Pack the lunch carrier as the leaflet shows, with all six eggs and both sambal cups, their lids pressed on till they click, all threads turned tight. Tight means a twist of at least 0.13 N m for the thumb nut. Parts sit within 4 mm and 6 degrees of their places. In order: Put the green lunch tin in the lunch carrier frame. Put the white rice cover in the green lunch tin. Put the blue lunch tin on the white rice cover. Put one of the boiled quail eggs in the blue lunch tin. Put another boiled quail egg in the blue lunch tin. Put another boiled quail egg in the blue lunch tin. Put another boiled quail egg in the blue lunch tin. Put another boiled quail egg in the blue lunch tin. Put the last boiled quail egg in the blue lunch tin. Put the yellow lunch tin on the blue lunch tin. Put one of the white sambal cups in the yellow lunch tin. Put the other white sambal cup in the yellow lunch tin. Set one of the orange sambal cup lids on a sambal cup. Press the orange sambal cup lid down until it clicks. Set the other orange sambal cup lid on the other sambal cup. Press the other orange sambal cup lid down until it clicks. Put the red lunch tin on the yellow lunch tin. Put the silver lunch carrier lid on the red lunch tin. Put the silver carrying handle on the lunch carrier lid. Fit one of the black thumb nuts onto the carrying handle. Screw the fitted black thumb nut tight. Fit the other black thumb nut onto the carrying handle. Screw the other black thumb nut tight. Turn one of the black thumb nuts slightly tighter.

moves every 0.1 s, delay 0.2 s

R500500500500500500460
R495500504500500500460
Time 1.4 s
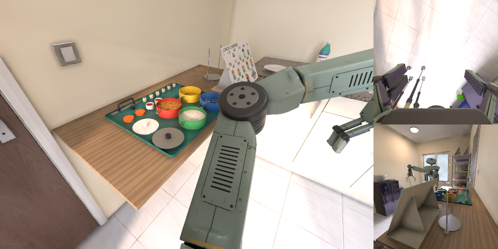C537 R617578328500600500599500485120e531546326 E509537

R488501511500500500460
R477502521500499500460
R466503531500499500460
R459504537500498500460
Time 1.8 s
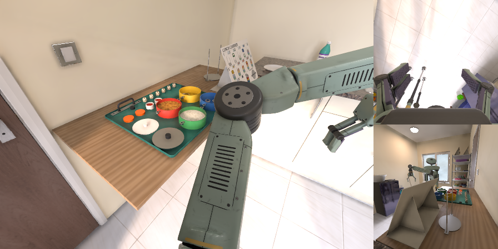C537 R613578331500600500599500485107e529546327 E509537

R458504538500498500460
R458503538500499500460
R458503537500499501460
R458504538500498501460
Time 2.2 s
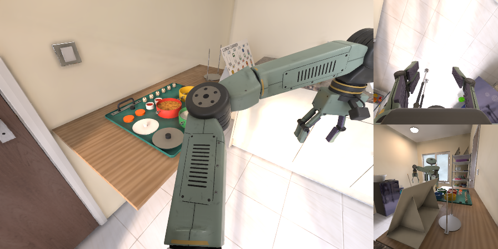C537 R597580346501600500599499487071e514548331 E509537

R458504538500498500465
R457504538
R458503537500499501500
R459504538500498501500
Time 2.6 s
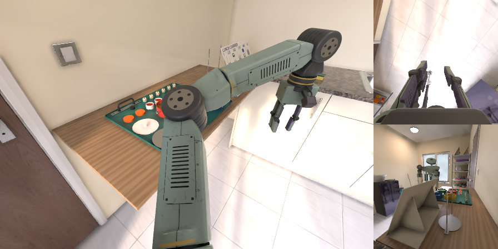C537 R578581362501600500599499489034e500550332 E509537

R459504538
R458504538500498500500e481497496
R458503538e484492494
R458503538501499500500
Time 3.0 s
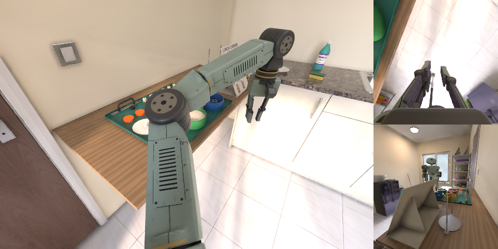C537 R561583378500600499600500491022e491552332 E509537

R458504537501498501500
R458504538
R459503537501498500500
R460503536
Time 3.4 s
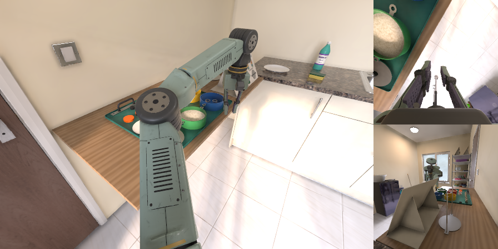C537 R543584394500600499600500494022e486551331 E509537

R463504534
R472503526500499501500
R482502517
R491501509
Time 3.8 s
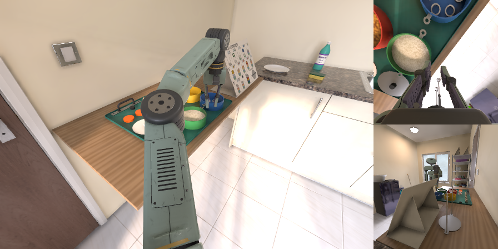C537 R527586409501600499600499495022e488553332 E509537

hold
R500500501
hold
hold
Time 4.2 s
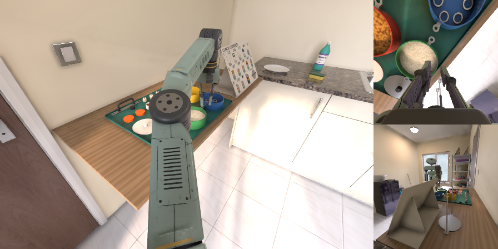C537 R523586412500600499600500496022e492553333 E509537

hold
hold
R502510499
R503522498501499500500
R502532498
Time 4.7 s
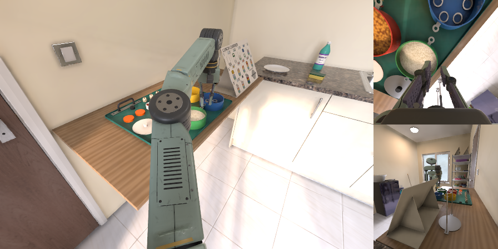C537 R523586412500600500600500496022e492553333 E509537

R501534499
R501528500
R500516500
R500507499
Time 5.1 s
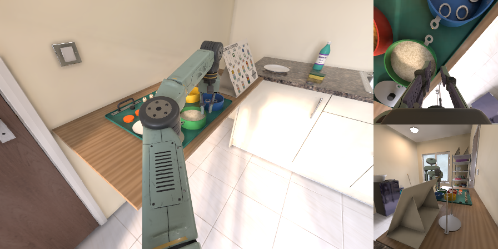C537 R524598412500600501600501497022e485559333 E509537

hold
R500501500
R500500501500500499478
hold
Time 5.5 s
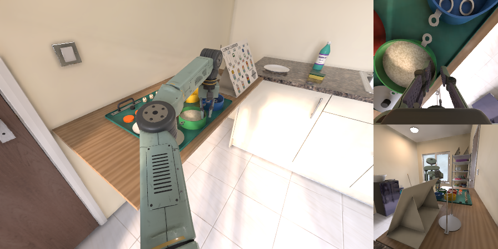C537 R524602412500600501600500497022e483561333 E509537

R500500500
hold
hold
hold
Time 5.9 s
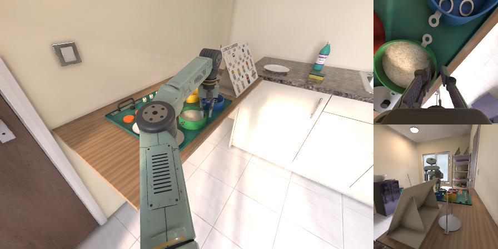C537 R524602412501600501600499497022e483561333 E509537

hold
hold
hold
hold
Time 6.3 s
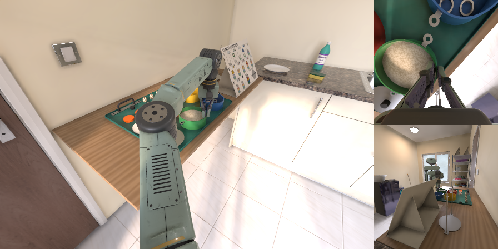C537 R524603412500600501600500497007e483561333 E509537

hold
hold
R500489500
R500478500
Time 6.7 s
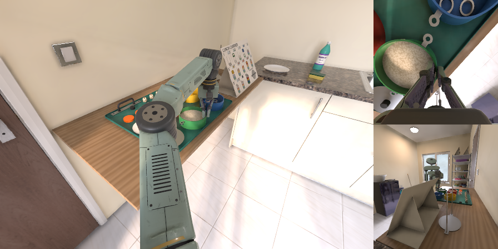C537 R524603412500600501600500497007e483561333 E509537

R500469499
R501467496
R505469484
R510473470
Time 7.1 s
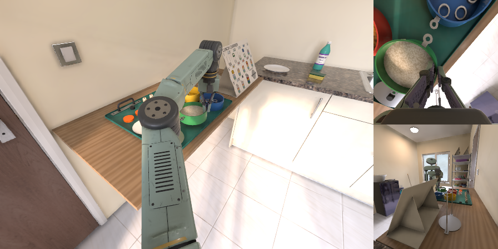C537 R524594411501600500600499497007e485558333 E509537

R513478457
R516481450
R517485447499500501500
R517485446
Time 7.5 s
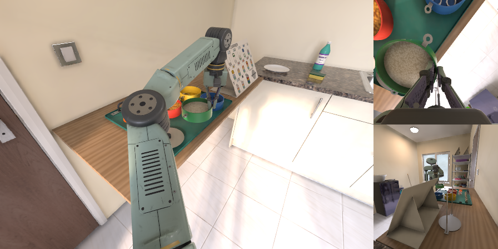C537 R528583398501600501600499497007e479552329 E509537

R517486447
R517486445
R517486446
R517485447
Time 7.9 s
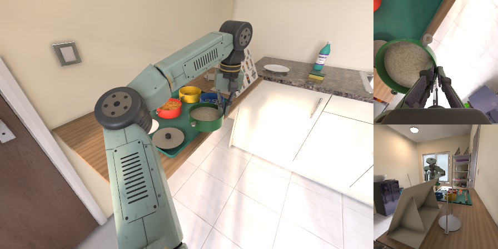C537 R536578376501600501600499497007e469548324 E509537

R517486450
R515488455
R510491468
R506494479
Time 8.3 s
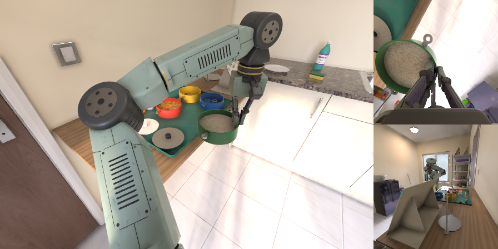C537 R543572354501600501600499497007e465543320 E509537

R503497490
hold
hold
hold
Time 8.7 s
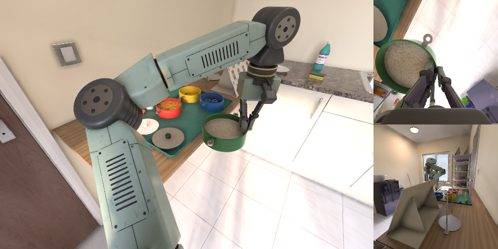C537 R545570347501600500600499497007e465541319 E509537

hold
hold
R500499500500500501500
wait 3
B501498501
B502496503
B504494506
B505492507
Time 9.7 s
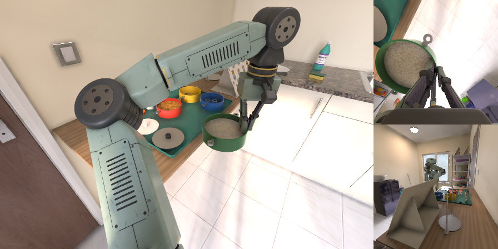C537 R545570347501600500600499497007e465541319 E509537

B506490509
B507488510
B509486512
B510484513
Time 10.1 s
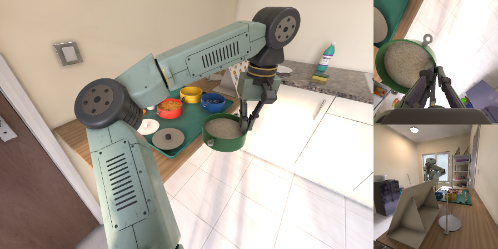C537 R545570347501600500600499497007e465541319 E509537

R500499500 B511482515
B512480517
B514478519
B515477520
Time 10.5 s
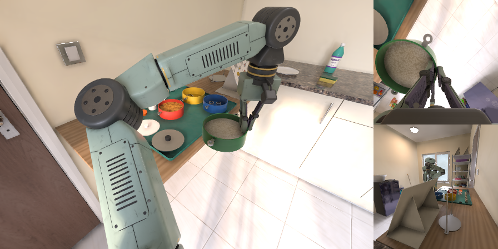C537 R545571347501600500600499497007e465541319 E509537

B516476521
B517473523
B518472524
B519470526
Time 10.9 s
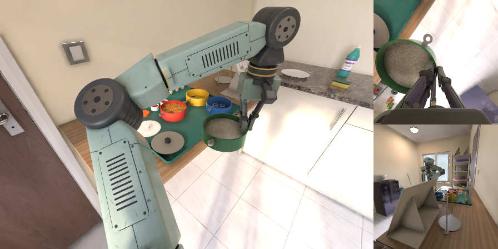C537 R545570347501600500600499497007e465541319 E509537

B520468528
B521467529
B522465530
B523464530
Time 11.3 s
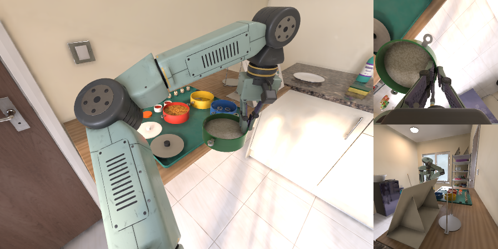C537 R545570347501600500600499497007e465541319 E509537

B524463531
B525462533
B525461534
B526459536
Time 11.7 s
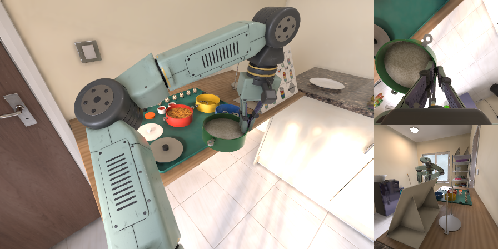C537 R545570347501600500600499497007e465541319 E509537

B526459535
B527459536
B528458537
B529456538
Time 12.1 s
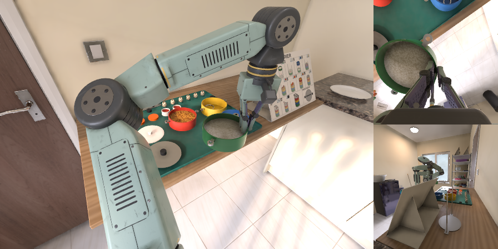C537 R545570347501600500600499497007e465541319 E509537

B529456538
B529455539
B529455539
B530454540
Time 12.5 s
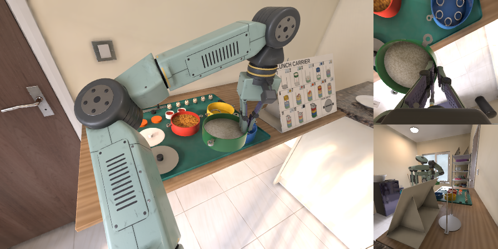C537 R545570347501600500600499497007e466541319 E509537

B531453541
B531454540
B530454540
B531453541
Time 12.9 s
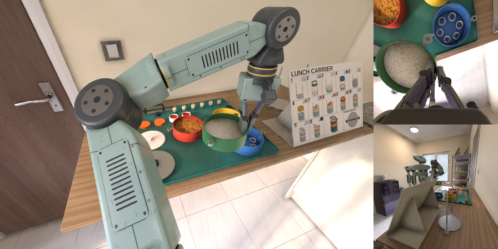C537 R545570347501600500600499497007e465541319 E509537

B530453541
B531453541
B531453541
B530454540
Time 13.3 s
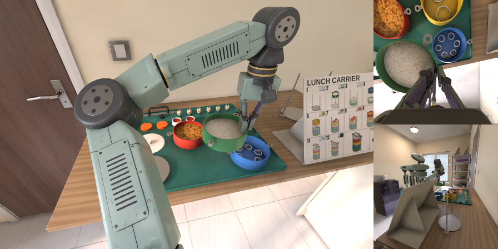C537 R545570347501600500600499497007e465541319 E509537

B529455539
B529455539
B530455539
B529456538
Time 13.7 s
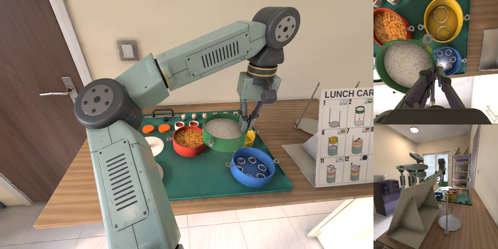C537 R545570347501600500600499497007e465541319 E509537

B528457537
B528457537
B528457537
B527458536
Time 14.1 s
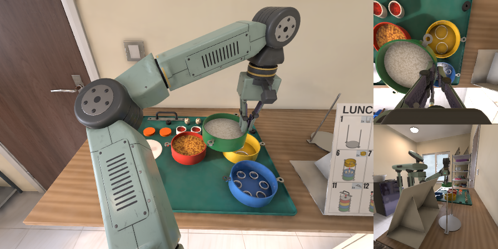C537 R545570347501600500600499497007e465541319 E509537

B526460535
B526460535
B524462533
B524462532
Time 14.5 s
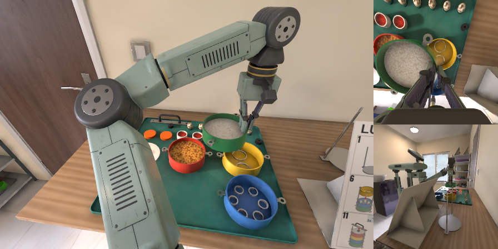C537 R545570347501600500600499497007e465541319 E509537

B523465530
B522466530
B521468529
B520469527
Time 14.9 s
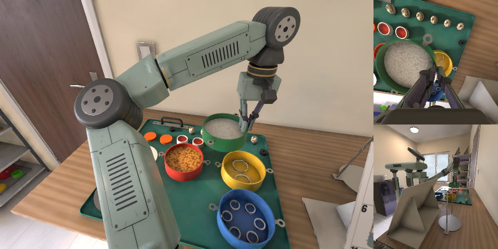C537 R545570347501600500600499497007e465541319 E509537

B519470525
B518471524
B517473523
B516475522
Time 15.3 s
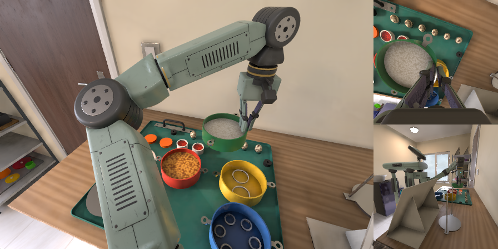C537 R545570347501600500600499497007e465541319 E509537

B515476521
B513479518
B512480517
B511482515
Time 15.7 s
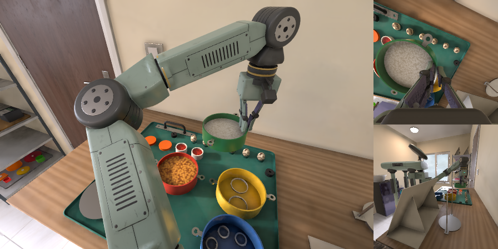C537 R545571347501600500600499497007e465541319 E509537

B510484514
B509486512
B507488510
B506490508
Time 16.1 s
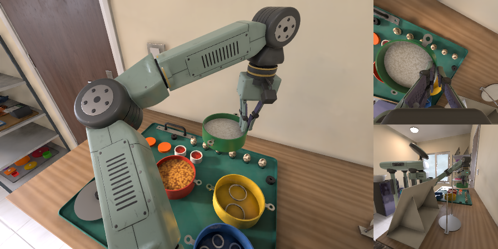C537 R545571347500600500600500497007e465541319 E509537

B505492507
B504494505
B502496504
hold
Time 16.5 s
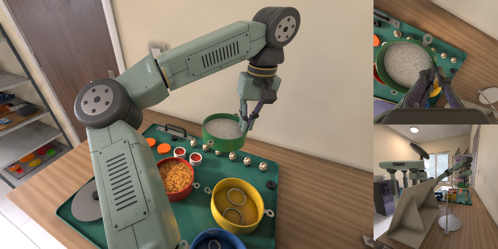C537 R545570347500600500600500497007e465541319 E509537

hold
hold
hold
E496502
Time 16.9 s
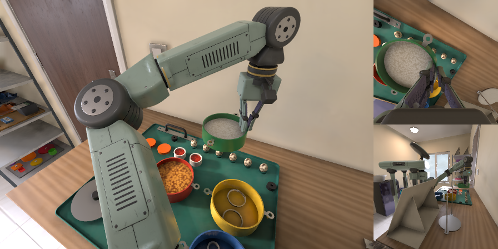C537 R545570347501600500600499497007e465541319 E509537

E477510
E446524
E413538
E387549
E379553
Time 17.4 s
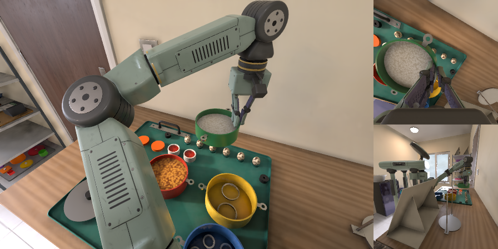C538 R540570349500600500600500501007e461541317 E506538

E389549
E415537
hold
hold
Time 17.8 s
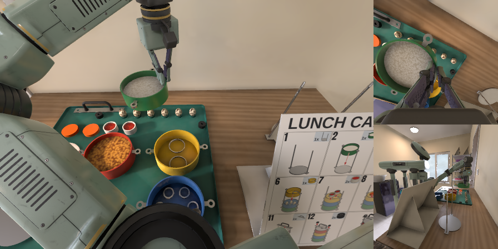C550 R477566355500600500587499550007e424537289 E477551

hold
hold
hold
hold
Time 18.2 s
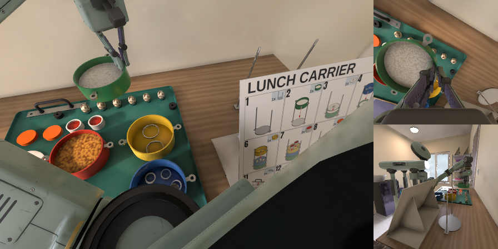C555 R457565350500600500577500564007e415535276 E467555

hold
R509497501500503501500
R519496502500507501500
R532494504499512501500
R542492505499516500500
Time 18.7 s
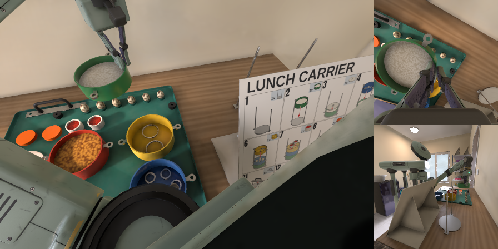C555 R457564350500600501578499563007e415535277 E467555

R548491506500518500500
R549492506500518500500
R549492506499519500500
R548492506499519501500
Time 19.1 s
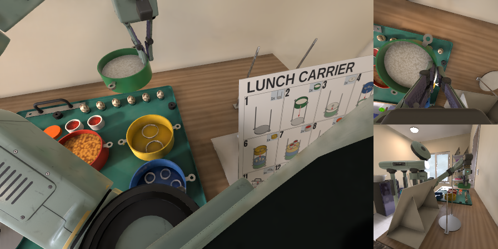C555 R476562353500600501591500542007e421533286 E467555

R549492506500519501500e527492527
R548492506501518500500e528492526
R549491506500518500500e531494527
R549491507500518500500e534495527
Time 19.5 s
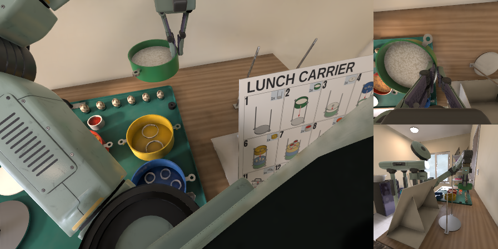C555 R497559355500600500599500516007e431531299 E467555

R548492506500518501500e535496525
R549492506500519501500e537496523
R549492506500518500500
R549492506500518500500
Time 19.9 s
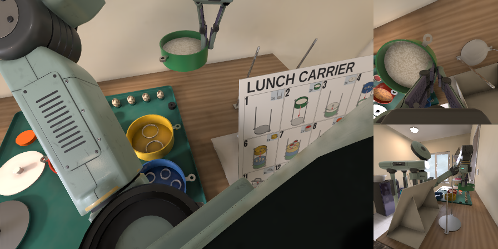C555 R517555358500600500599500489007e446529311 E467555

R548491506501518500500
R548491506501519500500
R548492506501518500500
R547493506501518501500
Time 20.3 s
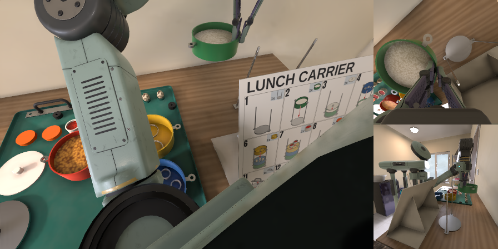C555 R535553360500600499594500466007e463528320 E467555

R544492505501517500500
R538493504501514500500
R528495503501510500500
R516497503501506501500
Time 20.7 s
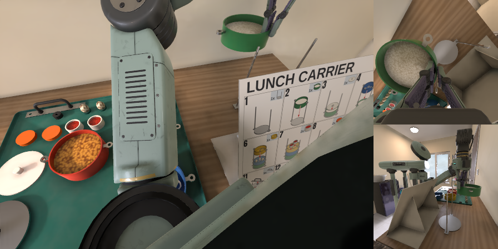C555 R555550363500600499581500442007e483528325 E467555

R507498502500503500500
R502498501
hold
R500499500501500501500
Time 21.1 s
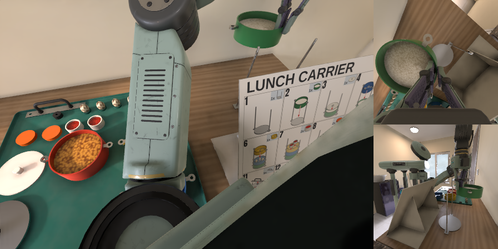C555 R564549364500600499574499433007e493528325 E467555

hold
hold
R499498499501500500500
hold
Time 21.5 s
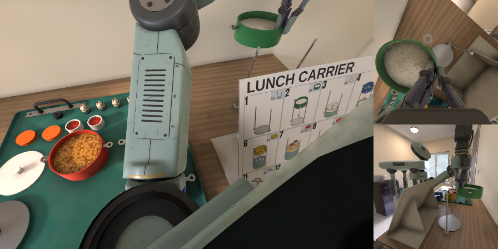C555 R564549364500600499574500433007e493528325 E467555

hold
R500499500
R501499499
R504499493501500501500
R509499485
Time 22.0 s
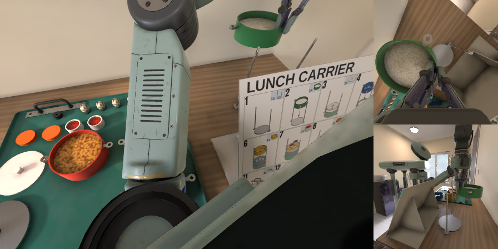C555 R564548364500600500574500433007e493528325 E467555

R517498472
R522497463500499500500
R523497462
R520497466
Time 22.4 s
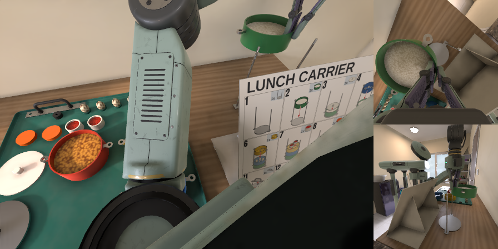C555 R569548355500600500575500433007e494527325 E467555

R514498477500499501500e506493494
R508498485
R504498493
R501499498501500500500
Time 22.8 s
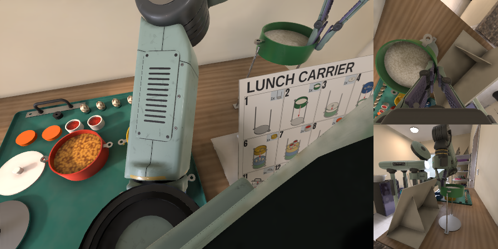C555 R576548344500600500575500434007e497525323 E467555

hold
hold
hold
hold
